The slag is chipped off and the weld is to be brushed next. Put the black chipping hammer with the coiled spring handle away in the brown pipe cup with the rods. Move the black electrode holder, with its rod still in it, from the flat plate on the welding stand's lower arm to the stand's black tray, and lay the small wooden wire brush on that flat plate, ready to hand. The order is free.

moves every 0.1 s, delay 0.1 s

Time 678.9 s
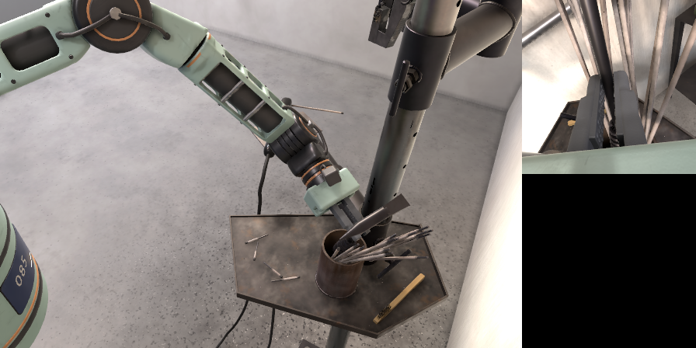C544 R549654358553536424416514448009e446570400

R499506501
R499506501
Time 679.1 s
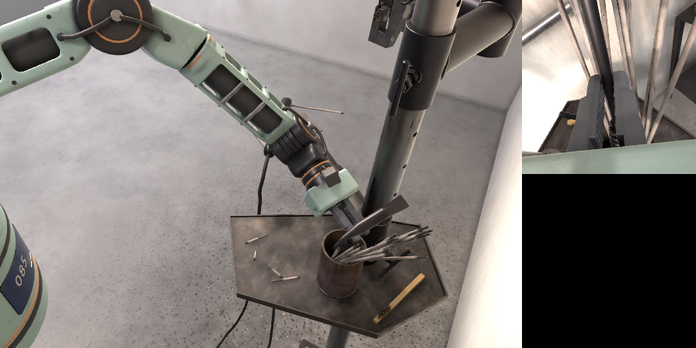C544 R549655358553536424416514448009e446571400

R499506502
R499506501
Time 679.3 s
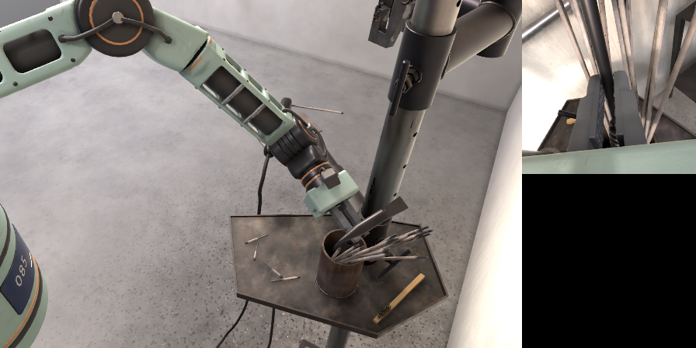C544 R549656359553537424416514448009e447571400

R499506501499500500500
R499506502
